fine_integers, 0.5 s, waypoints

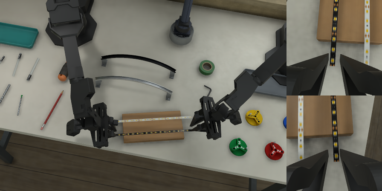R 506 -183 35, -11 40 -91, 96 27 0, 16. L 431 96 39, 12 -41 -91, -96 -27 -1, 15. Camera 891 -58 1098, -46 -4 -89, -18 98 5
50640,-18318,3478,-16816,-22119,-3604,1582,43071,9615,3938,22593,-17227,5140,1549

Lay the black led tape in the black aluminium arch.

50687,-18364,3270,-16816,-22119,-3604,977,43224,9556,3527,22593,-17227,5140,1579
